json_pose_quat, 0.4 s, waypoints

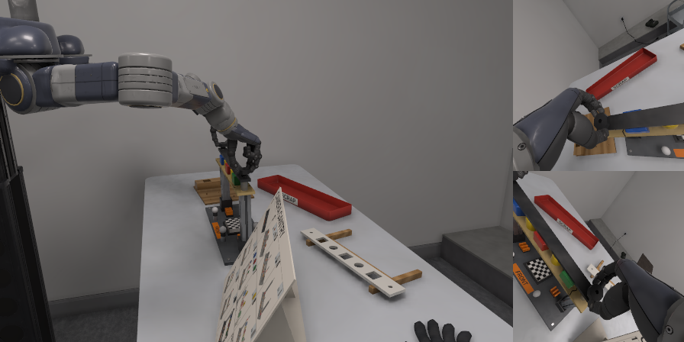R 550 -86 1024, 0 -1 -100, 92 39 0, 28, tips 16 25 124, 24 67 126, 6 67 126, -10 41 57, -22 41 52. L 547 263 1025, -1 1 -100, -93 -37 0, 28, tips 15 -25 124, 24 -68 125, 7 -69 125, -10 -42 57, -22 -41 51. Base. Camera 333 -1144 1340, 22 93 -29, 97 -24 -2
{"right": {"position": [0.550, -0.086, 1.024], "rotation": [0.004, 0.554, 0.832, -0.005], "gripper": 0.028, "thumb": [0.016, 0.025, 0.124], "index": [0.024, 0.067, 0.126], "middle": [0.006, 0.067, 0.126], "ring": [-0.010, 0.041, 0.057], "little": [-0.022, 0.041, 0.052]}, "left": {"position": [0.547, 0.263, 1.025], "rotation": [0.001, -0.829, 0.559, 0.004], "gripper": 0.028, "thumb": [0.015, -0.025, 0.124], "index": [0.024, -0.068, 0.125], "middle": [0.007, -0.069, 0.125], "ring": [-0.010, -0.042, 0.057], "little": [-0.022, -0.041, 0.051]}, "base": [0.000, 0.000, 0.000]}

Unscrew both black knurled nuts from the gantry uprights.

{"right": {"position": [0.551, -0.087, 1.024], "rotation": [0.005, 0.301, 0.954, -0.001], "gripper": 0.013, "thumb": [0.016, 0.042, 0.120], "index": [0.023, 0.059, 0.124], "middle": [0.006, 0.058, 0.122], "ring": [-0.010, 0.042, 0.056], "little": [-0.022, 0.041, 0.051]}, "left": {"rotation": [0.000, -0.953, 0.302, 0.006], "gripper": 0.013, "thumb": [0.017, -0.036, 0.121], "index": [0.023, -0.062, 0.123], "middle": [0.007, -0.064, 0.123], "ring": [-0.010, -0.043, 0.056], "little": [-0.021, -0.042, 0.051]}}
